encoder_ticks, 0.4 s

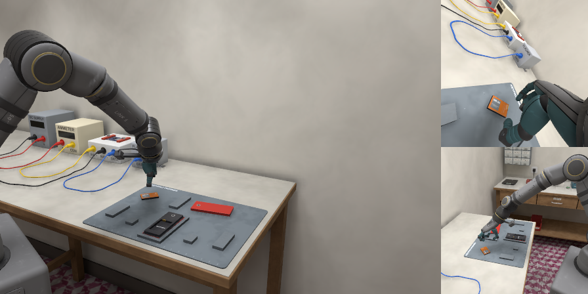R joints 22 32 29 104 33 25 -78, 529 111 56, 2 1 -100, 63 77 2, 26, tips 13 13 90, 13 66 92, 5 36 62. Torso joints 477. Base. Camera 31 -692 447, 67 68 -28, 72 -70 2
2297,2417,2381,3226,2422,2334,1159,26,13,13,90,13,66,92,5,36,62,477,0,0,2048

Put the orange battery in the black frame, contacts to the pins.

2254,2509,2374,3093,2336,2468,1103,26,13,13,91,13,66,91,5,37,62,477,0,0,2048
